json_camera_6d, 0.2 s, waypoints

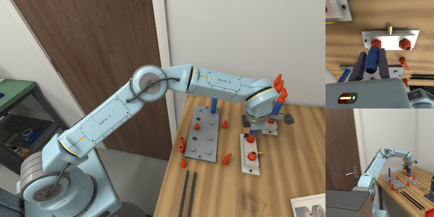R 347 93 622, 30 70 65, -10 70 -71, 31. Camera 633, -12 -72 -69
{"arm": {"position": [0.347, 0.093, 0.622], "rotation": [0.948, -0.146, -0.284, -0.103, 0.702, -0.705], "gripper": 0.031}}

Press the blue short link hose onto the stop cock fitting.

{"arm": {"position": [0.346, 0.092, 0.621], "rotation": [0.947, -0.147, -0.284, -0.102, 0.703, -0.704], "gripper": 0.031}}
